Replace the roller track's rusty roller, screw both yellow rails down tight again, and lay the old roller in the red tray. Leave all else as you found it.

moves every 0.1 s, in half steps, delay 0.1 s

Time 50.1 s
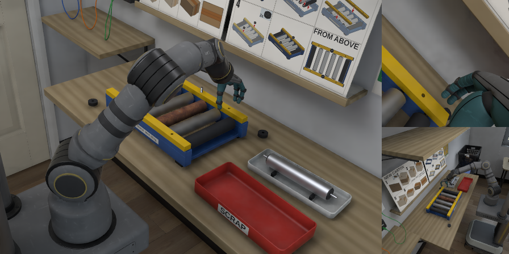C534 R527663522501600500575499566055t513505604i518573605m503573605e483596431

R367502491e418452494
R367502491e414458495
R367502491e408462497
R371502491e402468499
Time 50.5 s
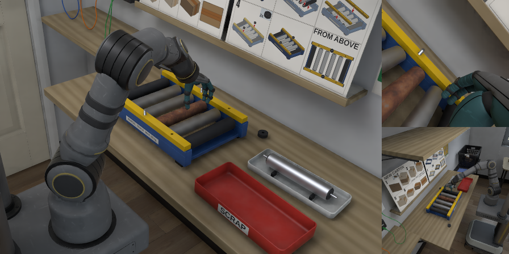C534 R507663521501600501575499566055t513505604i518573605m503573605e472589430

R377502491e406476497
R381504490e441488489
R383504490e481496483
R401502491
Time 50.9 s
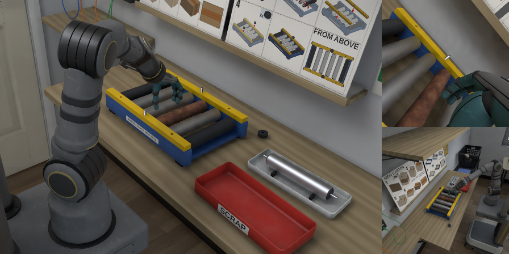C534 R485664519500600500575500566055t513505604i518573605m503573605e456585429

R421498492
R454498496
R478500497
R494500500
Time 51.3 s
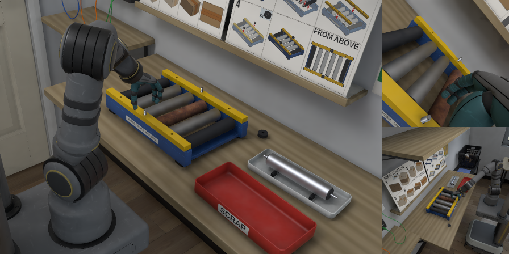C534 R472664518500600500575500566055t513505604i518573605m503573605e457585427

hold
hold
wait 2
R502510500t500505500i500495500m500495500
R502520500
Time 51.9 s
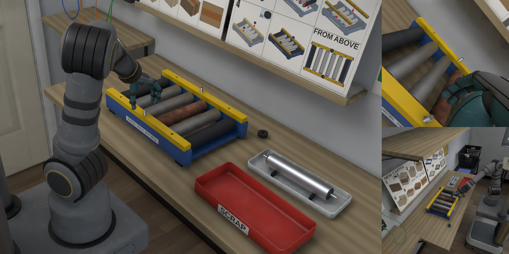C534 R472664518500600500575500566055t513505604i518573605m503573605e457585427

R502528500t500505500i500495500m500495500
R502530500t500505500i500495500m500495500
R502532498t500504500i500495500m500495500
R502530498t500504500i500495500m500495500
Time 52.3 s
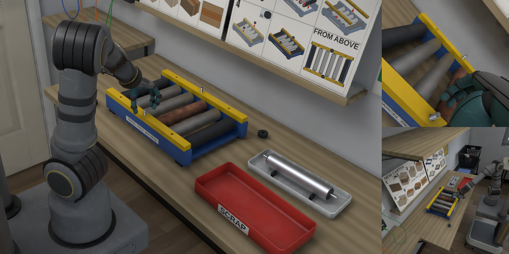C534 R472670518500600500575500566041t513512605i518565605m503565606e451584430

R502530500t500504500i500495500m500495500
R502526500t500504500i500495500m500494500
R502518500500502500500t500504500i500495500m500494500
Rt500504500i500495500m500494500
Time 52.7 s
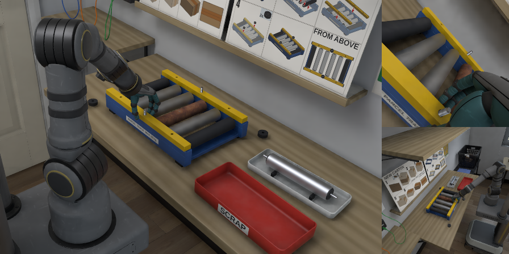C534 R472674518500600500575500566031t513516605i518560605m503559606e443584434

Rt500504500i500495500m500494500
R502500500t500505500i500495500m500500499
Rt500505500i500499500m500501499
Rt500505500
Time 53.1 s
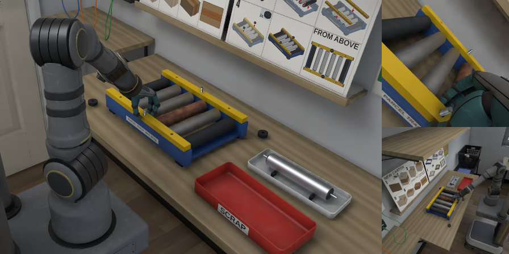C534 R472675518500600500576500565024t513520605i518556606m503557606e442585434

Rt500505500
Rt500501499i500497499
Rt500507498i500493498m500498499
Rt501513496i500489497m500495499
Rt501517495i499487496m500494498
hold
R502496500
R502494500
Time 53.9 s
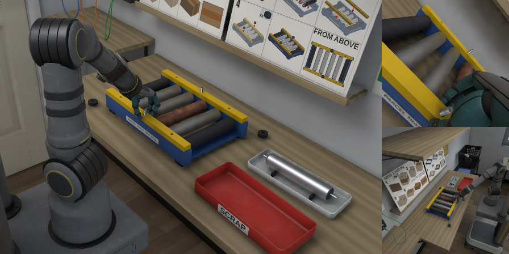C534 R472675518500600500576500565019t513524604i517555605m503556605e442585434

R504488500t502516495
R504486502
R504484502
R504484500
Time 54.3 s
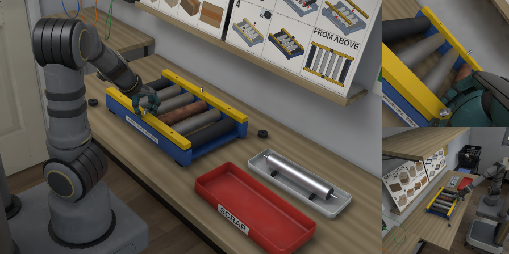C534 R472673518500600500576500565019t513524604i517555605m503556604e444584433

R502486500
hold
hold
hold
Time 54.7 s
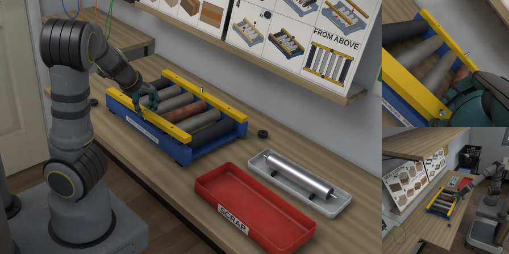C534 R472671518500600500576500565019t513524604i517555605m503556604e447584432

R504498500504500504500
R504498500506498506500
R504498498508500508500
R504498498508500508500
